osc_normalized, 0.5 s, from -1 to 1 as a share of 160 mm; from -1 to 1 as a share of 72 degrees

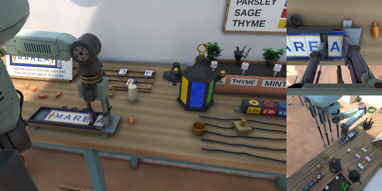R 493 -112 35, 0 0 -100, -6 -100 0, 40. Base. Camera -25 -342 482, 82 12 -55, 13 -99 -3

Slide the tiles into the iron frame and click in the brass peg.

[0.008, 0.138, -0.001, 0.000, 0.000, 0.000, 0.33, 0.000, 0.000, 0.000]
